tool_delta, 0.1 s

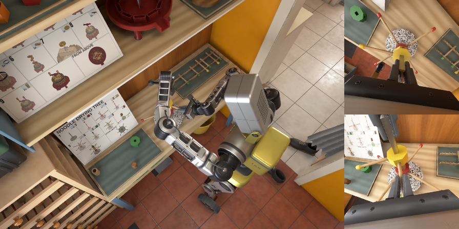R 23 1283 666, -69 64 33, 43 0 90, 9. L -54 1211 702, -1 100 0, 43 0 90, 14. Base. Camera 1471, -2 90 44, 100 2 0

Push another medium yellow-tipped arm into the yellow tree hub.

R503501505500500500491 L501500503500499500486 B500500500
